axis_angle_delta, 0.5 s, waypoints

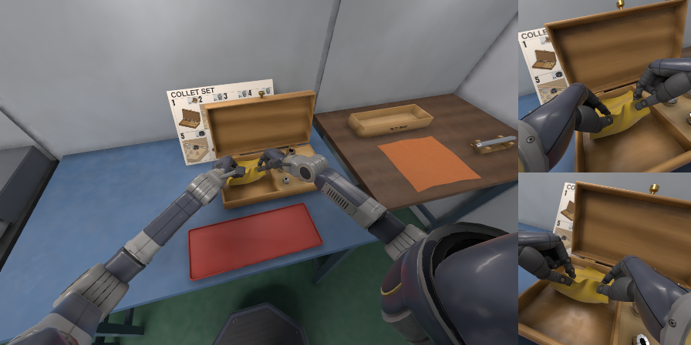R 592 -144 76, 21 50 -84, 97 1 25, 0, tips 18 43 125, 16 57 126, 6 45 63, -10 43 56, -22 42 50. L 591 -63 75, 22 -49 -84, -97 -1 -25, 0, tips 16 -37 125, 17 -52 126, 7 -45 63, -10 -43 56, -22 -42 51. Base. Head -14 50. Camera 109 -19 645, 62 -15 -77, -24 -97 0

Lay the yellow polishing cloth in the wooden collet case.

right position: -4.7 0.1 -3.8; rotation: -0.29 0.78 0.55 0.3; thumb: -0.2 1.6 -0.6; index: 0.2 -1.4 -0.5; middle: 0.0 0.0 0.0; ring: 0.0 0.0 0.0; little: 0.0 0.0 0.0
left position: -4.7 -0.1 -3.7; rotation: 0.22 0.89 -0.39 0.2; thumb: 0.0 -1.8 -0.6; index: 0.2 1.6 -0.7; middle: 0.0 0.1 0.0; ring: 0.0 0.0 0.0; little: 0.1 0.0 0.0
base: 0.0 0.0 0.0
head: 0.1 0.0
